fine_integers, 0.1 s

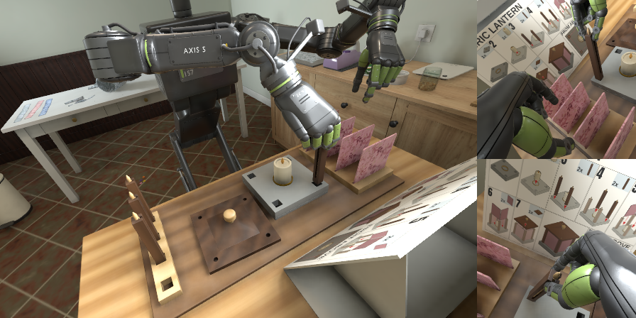R 624 61 1009, -14 37 -92, 99 2 -14, 4, tips 15 34 124, 16 60 125, 7 46 63, -10 42 56, -22 42 51. L 544 262 1035, -11 -21 -97, -86 50 -1, 35, tips 15 -12 125, 15 -81 125, 6 -43 74, -10 -40 66, -21 -39 59. Base. Camera 911 -247 1277, -75 31 -59, 46 88 -12
62381,6138,100887,-19583,-19502,-2289,398,1503,3355,12404,1561,5953,12542,656,4554,6304,-1043,4204,5604,-2198,4162,5076,54431,26159,103485,14628,-25474,1923,3528,1483,-1193,12452,1545,-8120,12534,617,-4322,7385,-950,-4045,6587,-2136,-3925,5944,0,0,0

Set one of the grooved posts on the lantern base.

62491,6005,100543,-19560,-19517,-2294,0,1905,6604,10912,2239,2670,10852,648,4469,6342,-1066,4226,5590,-2128,4082,5138,54428,26157,103495,14634,-25485,1900,3567,1514,-1148,12449,1516,-8158,12537,618,-4372,7334,-952,-4051,6546,-2127,-3904,5889,-1,-4,2
